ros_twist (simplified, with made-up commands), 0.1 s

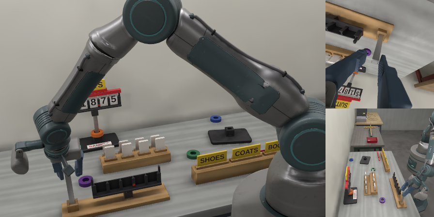R 544 409 149, 47 -12 -87, 26 97 0, 34. Base. Camera -397 604 747, 79 -46 -40, -52 -86 -4

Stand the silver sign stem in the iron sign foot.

twist: {linear: {x: -0.002, y: -0.007, z: -0.050}, angular: {x: 0.00, y: 0.05, z: 0.03}}
gripper: {position: 0.034}
cmd_vel: {linear: {x: 0.000, y: 0.000}, angular: {z: 0.00}}
